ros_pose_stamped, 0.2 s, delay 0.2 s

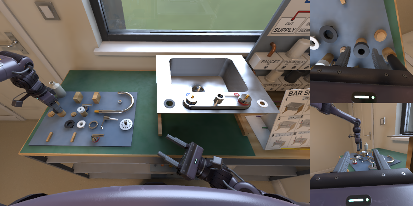R 288 -36 184, 46 86 19, 88 -47 0, 57. L 524 518 75, 0 0 -100, 50 87 0, 52. Base. Head 0 53. Camera 128 1 647, 60 0 -80, 0 -100 0
right_pose: {position: {x: 0.2877, y: -0.0364, z: 0.1840}, orientation: {x: -0.545, y: -0.326, z: -0.663, w: 0.396}}
right_gripper: {position: 0.0574}
left_pose: {position: {x: 0.5244, y: 0.5183, z: 0.0747}, orientation: {x: -0.259, y: -0.966, z: 0.000, w: 0.001}}
left_gripper: {position: 0.0525}
base: {forward: 0.0000, left: 0.0000, turn_left: 0.000}
head: {pan: 0.001, tilt: 0.925}

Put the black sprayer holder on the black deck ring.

right_pose: {position: {x: 0.2876, y: -0.0366, z: 0.1837}, orientation: {x: -0.545, y: -0.325, z: -0.663, w: 0.397}}
left_pose: {position: {x: 0.5246, y: 0.5176, z: 0.0651}, orientation: {x: -0.259, y: -0.966, z: 0.000, w: 0.000}}
left_gripper: {position: 0.0125}
base: {forward: 0.0001, left: -0.0002, turn_left: 0.000}
